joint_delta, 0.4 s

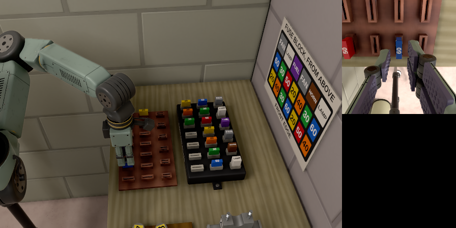R joints -95 105 70 135 65 93 -43, 512 125 78, 0 0 -100, 1 -100 0, 24. Torso joints 585. Base. Camera 587 -424 823, 7 68 -73, 100 -9 1

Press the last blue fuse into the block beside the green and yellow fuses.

R503486539515537479494476
